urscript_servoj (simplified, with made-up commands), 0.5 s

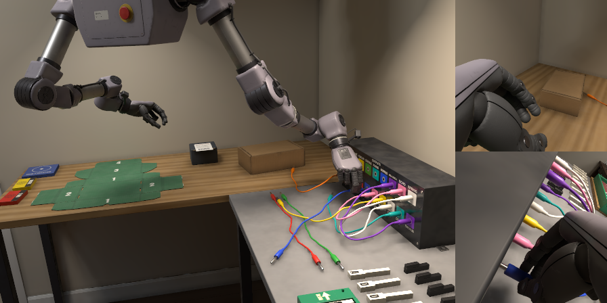R joints 4 25 55 -2 -86 141, 271 -598 70, 6 -8 -99, -83 -56 0, 6, tips 14 35 124, 21 57 126, 5 55 124, -12 43 56, -28 41 51. L joints -43 5 135 52 -46 -11, 258 132 253, 11 -66 -75, -97 8 -21, 22, tips 15 -28 124, 22 -65 125, 5 -66 125, -11 -40 66, -27 -38 59. Torso joints 685. Base. Camera -1009 -811 596, 85 44 -29, 44 -89 -6
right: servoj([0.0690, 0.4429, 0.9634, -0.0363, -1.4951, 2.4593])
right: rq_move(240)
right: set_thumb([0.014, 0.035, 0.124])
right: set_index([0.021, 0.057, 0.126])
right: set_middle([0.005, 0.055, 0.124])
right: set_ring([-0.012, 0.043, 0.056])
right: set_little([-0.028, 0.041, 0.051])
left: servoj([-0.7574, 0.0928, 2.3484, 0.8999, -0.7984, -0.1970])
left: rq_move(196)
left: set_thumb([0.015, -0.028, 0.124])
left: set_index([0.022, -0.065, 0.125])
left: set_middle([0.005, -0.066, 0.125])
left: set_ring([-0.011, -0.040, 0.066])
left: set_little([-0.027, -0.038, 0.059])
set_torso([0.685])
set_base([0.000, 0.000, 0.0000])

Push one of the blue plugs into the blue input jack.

right: servoj([0.0903, 0.4485, 0.9354, -0.0386, -1.4827, 2.4496])
right: rq_move(255)
right: set_thumb([0.022, 0.076, 0.102])
right: set_index([0.019, 0.032, 0.113])
right: set_middle([0.005, 0.037, 0.113])
right: set_little([-0.028, 0.041, 0.050])
left: servoj([-0.7556, 0.0898, 2.3479, 0.8989, -0.8007, -0.1978])
left: set_thumb([0.014, -0.029, 0.125])
left: set_middle([0.005, -0.067, 0.125])
set_base([0.000, 0.000, 0.0001])
